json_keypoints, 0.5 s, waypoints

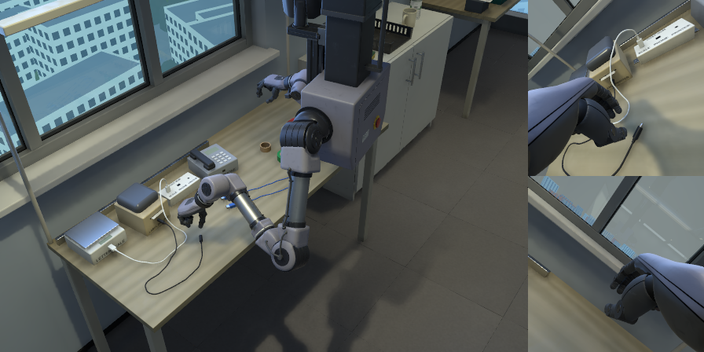R 499 -310 197, 50 0 -87, 87 0 50, 28, tips 15 25 124, 22 68 126, 5 68 125, -11 40 66, -27 38 60. L 378 361 79, -2 2 -100, -98 -18 2, 26, tips 15 -26 125, 22 -67 125, 5 -67 125, -11 -40 66, -27 -38 60. Base. Camera -564 1360 1339, 43 -66 -62, -86 -52 -4
{"right": {"points": [439.7, -309.7, 301.6, 478.5, -310.3, 185.6, 520.0, -310.2, 209.3], "thumb": [15.2, 25.5, 124.2], "index": [22.4, 68.5, 125.5], "middle": [5.0, 68.1, 125.2], "ring": [-11.3, 39.9, 66.2], "little": [-27.0, 37.5, 59.8]}, "left": {"points": [381.0, 359.2, 199.0, 355.9, 357.2, 79.4, 401.0, 365.4, 78.6], "thumb": [14.9, -26.4, 124.6], "index": [22.3, -67.4, 125.1], "middle": [5.0, -67.1, 125.3], "ring": [-11.3, -40.0, 66.1], "little": [-27.1, -37.7, 59.7]}, "base": [0.0, 0.0, 0.000]}

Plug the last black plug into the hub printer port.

{"right": {"points": [439.8, -309.9, 301.6, 478.3, -310.3, 185.4, 520.2, -310.4, 209.4], "thumb": [15.3, 25.3, 124.2], "index": [22.3, 68.7, 125.6], "middle": [5.0, 68.2, 125.2], "ring": [-11.3, 39.7, 66.3], "little": [-27.1, 36.8, 59.8]}, "left": {"points": [340.8, 385.4, 187.2, 330.7, 365.5, 67.1, 365.7, 395.2, 68.0], "thumb": [15.5, -26.1, 124.2], "index": [22.0, -67.0, 125.2], "middle": [5.0, -67.3, 125.1], "ring": [-11.4, -40.0, 65.6], "little": [-27.1, -37.7, 59.1]}, "base": [0.1, 0.0, 0.000]}
